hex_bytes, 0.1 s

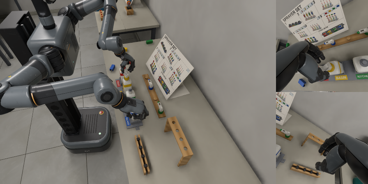R -11 636 402, 0 100 0, 100 0 7, 28, tips 16 24 123, 26 69 124, 6 69 124, -13 40 66. L -73 727 795, -20 97 -15, -77 -25 -59, 36, tips 17 -20 124, 26 -73 124, 6 -73 125, -13 -40 66. Base. Camera 1720, 0 76 65, 100 0 0

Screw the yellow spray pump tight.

800800800800800800B508008008008008008008008008008008008008027EC85880080C7CBB458007E680080081A80080081A800800800800800800800
